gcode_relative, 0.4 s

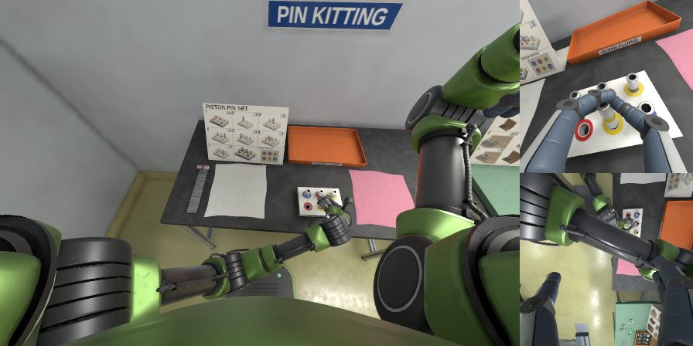R 235 -344 1501, 0 0 -100, 100 0 0, 126, tips 0 -75 146, 12 74 147, -12 74 147. L 411 -295 961, 84 -1 -55, -24 -90 -35, 2, tips 0 12 145, 12 4 141, -12 -19 147. Base. Head 0 57. Camera 103 -3 1655, 54 0 -84, 0 -100 0

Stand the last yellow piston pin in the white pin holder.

T2 G91 G1 X0.7 Y-0.1 Z-3.0 A-0.5 B-4.7 C0.1 S0.0
